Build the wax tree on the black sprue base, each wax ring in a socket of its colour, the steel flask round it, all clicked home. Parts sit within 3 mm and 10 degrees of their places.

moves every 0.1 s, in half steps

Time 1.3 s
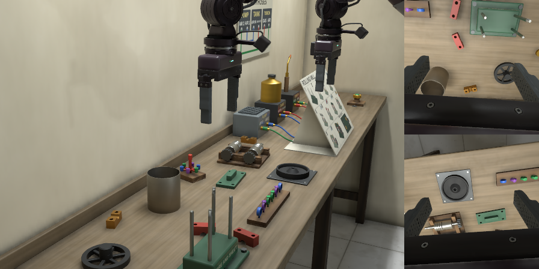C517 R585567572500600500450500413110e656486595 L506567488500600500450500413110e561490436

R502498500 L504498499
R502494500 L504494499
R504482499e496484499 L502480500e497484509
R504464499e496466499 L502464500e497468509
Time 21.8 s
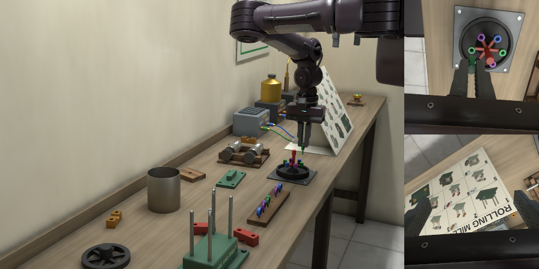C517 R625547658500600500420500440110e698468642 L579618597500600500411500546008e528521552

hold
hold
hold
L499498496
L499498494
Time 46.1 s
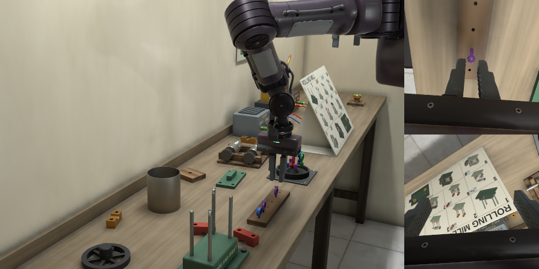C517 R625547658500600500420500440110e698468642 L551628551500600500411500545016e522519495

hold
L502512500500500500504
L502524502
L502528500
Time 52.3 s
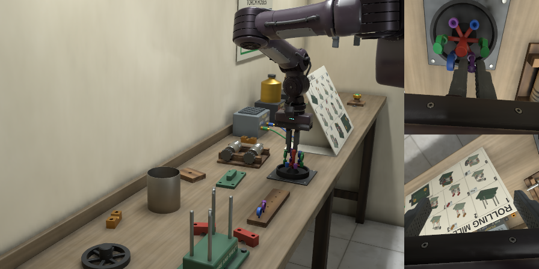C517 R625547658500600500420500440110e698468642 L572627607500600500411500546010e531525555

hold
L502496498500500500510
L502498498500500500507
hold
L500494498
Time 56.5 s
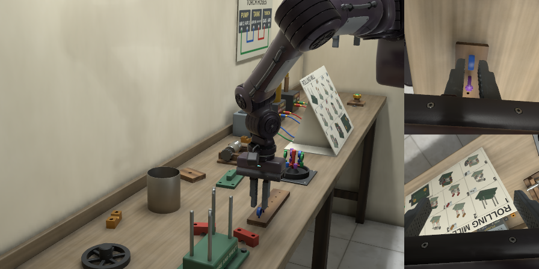C517 R625547658500600500420500440110e698468642 L534633518500600500411500545017e543515462

L502518500e480498517
L502510500e486498512
hold
L504500499
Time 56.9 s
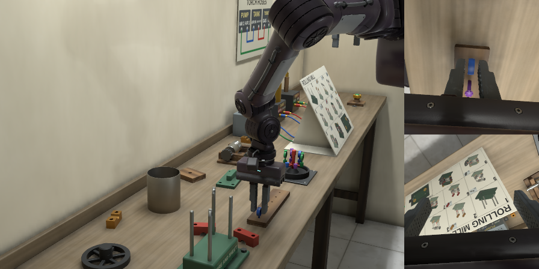C517 R625547658500600500420500440110e698468642 L534636518500600500411500545017e541515464

hold
hold
L502498500500500500483
hold
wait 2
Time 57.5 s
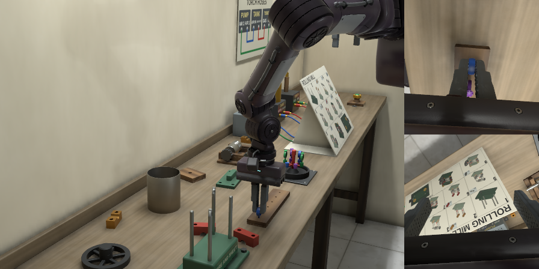C517 R625547658500600500420500440110e698468642 L534636518500600500411500545009e541515464

hold
hold
L502496500
L502486500
L502470500
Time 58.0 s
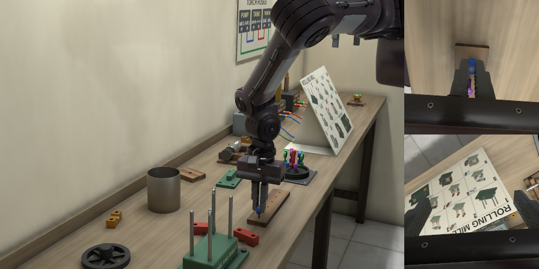C517 R625547658500600500420500440110e698468642 L534634518500600500411500545008e541515463

L505442503
L508422511
L517416530
L526422551
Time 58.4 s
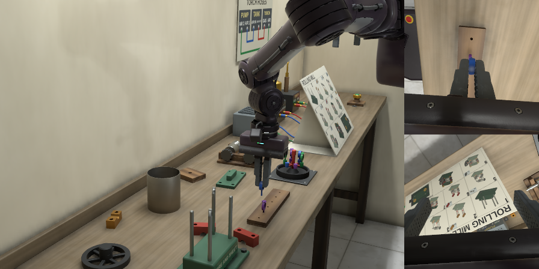C517 R625547658500600500420500440110e698468642 L535620522500600500411500545008e547513458

L533446574
L538472589
L541490597
L543496597
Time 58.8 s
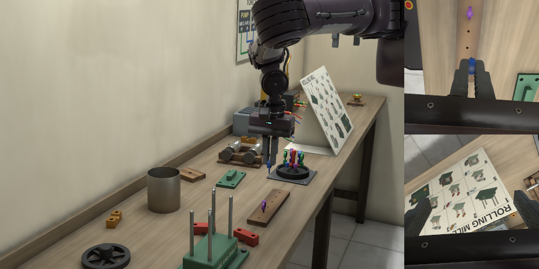C517 R625547658500600500420500440110e697468642 L544612543500600500411500545008e533516473

L545498594
L545498594e444510626
L545498594502500500500e459504632
L543498597
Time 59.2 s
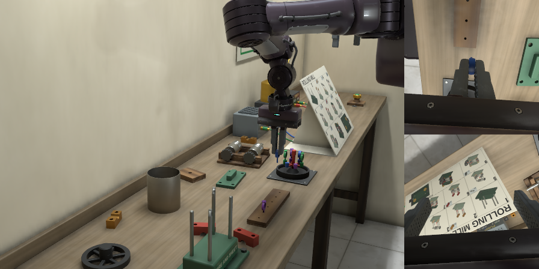C517 R625547658500600500420500440110e698468642 L552612561500600500411500545008e521518500

L543498597e486498634
L543498595e497490630
L542500593e508494620
L542506591e517494613
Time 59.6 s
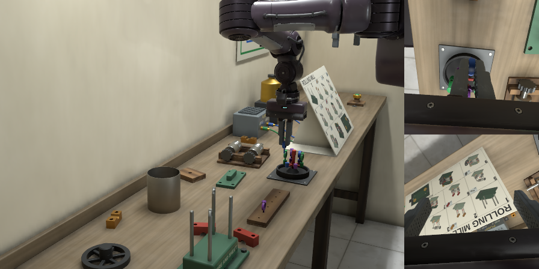C517 R625547658500600500420500440110e698468642 L562612585500600500411500545008e520518528

L536514577e523494598
L525520557500502500500e521504570
L515522530e514508540
L505522507e507508517
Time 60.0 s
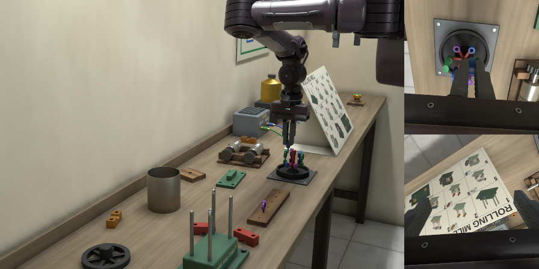C517 R625547658500600500420500440110e698468642 L567617596500600499411500546008e524518544

L500512498e503506506
Le500508498
L500498498
hold
